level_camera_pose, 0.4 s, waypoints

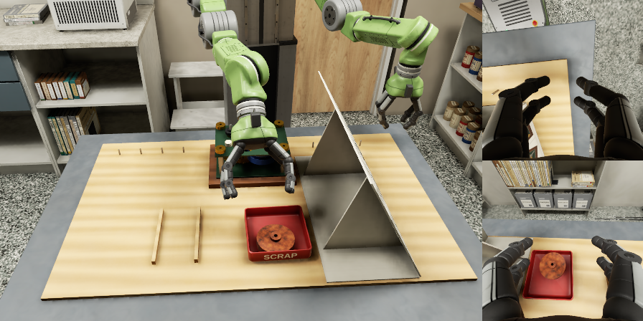R 29 529 585, 9 64 -76, -99 1 -11, 92, tips 19 -54 147, 18 53 147, -18 65 144, -18 -65 144. L 436 619 973, 0 100 0, 100 0 -8, 40, tips 19 28 146, 18 -28 147, -18 -28 146, -18 28 147. Base. Camera 698, -1 61 79, 100 2 0
R507632396509564424401501489092t500500500i500500500m500500500r500500500 L609655493500600500600500492040t500500500i500500500m500500500r500500500 B500500500

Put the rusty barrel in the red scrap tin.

R502626397509565424401500489092m500489502r500511502
